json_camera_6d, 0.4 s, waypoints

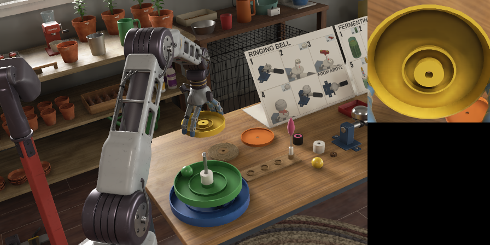R 71 2 1591, 13 87 48, 64 -44 63, 126, tips 19 -83 141, 18 85 140, -18 84 140, -18 -84 140. Base. Camera 835, -12 -87 -48
{"arm": {"position": [0.071, 0.002, 1.591], "rotation": [-0.756, -0.228, 0.613, 0.642, -0.439, 0.629], "gripper": 0.126, "thumb": [0.019, -0.083, 0.141], "index": [0.018, 0.085, 0.140], "middle": [-0.018, 0.084, 0.140], "ring": [-0.018, -0.084, 0.140]}, "base": [0.000, 0.000, 0.000]}

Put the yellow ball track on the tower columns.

{"arm": {"position": [0.064, 0.006, 1.466], "rotation": [-0.756, -0.226, 0.615, 0.643, -0.434, 0.631], "gripper": 0.126, "thumb": [0.018, -0.068, 0.147], "index": [0.018, 0.059, 0.149], "middle": [-0.018, 0.061, 0.148], "ring": [-0.018, -0.059, 0.149]}, "base": [0.000, 0.000, 0.000]}
